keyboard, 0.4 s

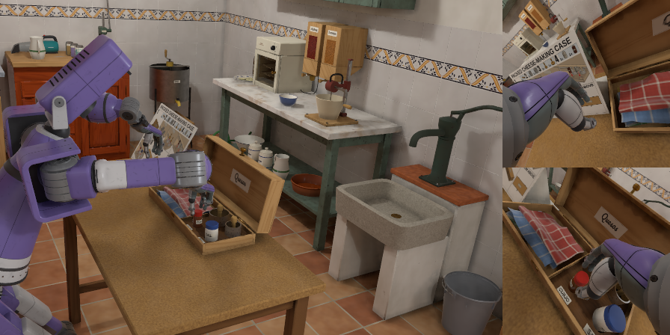R -126 785 1630, -7 99 8, 53 -2 85, 44, tips 15 17 124, 24 76 126, 7 76 125, -10 40 66. L -338 701 1930, 0 100 0, -59 0 -80, 39, tips 15 -20 124, 21 -74 126, 4 -74 126, -12 -74 121. Base. Camera 877, 3 35 93, 100 -8 0

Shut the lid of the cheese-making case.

R> d5 r31 s36 k1 e4 l1 L> d35 r28 s21 i1 e3 l1 z3
